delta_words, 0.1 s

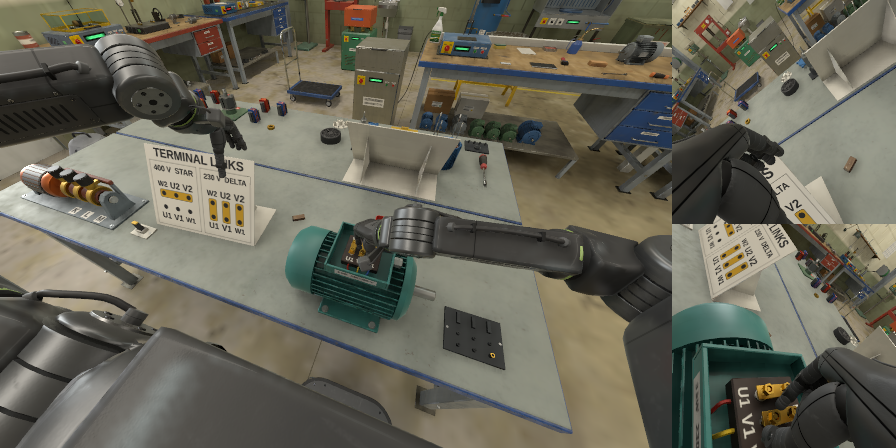R 64 444 290, 0 100 1, -43 -1 90, 8, tips 12 24 104, 13 54 106, 6 37 60, -8 35 54, -18 33 50. L -219 275 412, 0 100 0, -12 0 -99, 81, tips 13 10 103, 18 -89 104, 3 -90 105, -11 -90 102, -24 -88 86. Base. Camera 678, 0 77 64, 100 0 0

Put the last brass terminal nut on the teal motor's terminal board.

R left 1 up 14 open 1t500499500i500501499m499500502r500499501l500500500 L right 0
